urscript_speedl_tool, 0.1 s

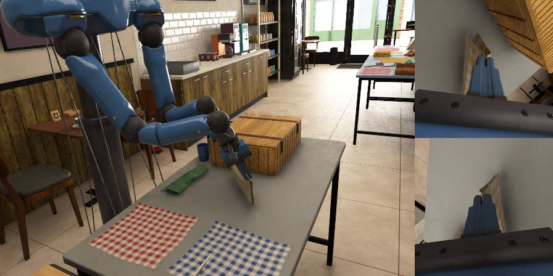R 100 512 996, 39 92 7, -90 39 -16, 2. L 58 511 1232, 39 92 7, 90 -40 16, 2. Base. Camera 1451, -3 34 94, 100 7 0

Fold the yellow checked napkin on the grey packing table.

speedl(in_tool([0.001, 0.078, 0.008, 0.15, 0.03, -0.02]), a=5) # right
rq_move(255) # right
speedl(in_tool([-0.004, -0.076, 0.006, -0.16, 0.01, 0.00]), a=5) # left
rq_move(255) # left
set_base([0.000, 0.000, 0.00])
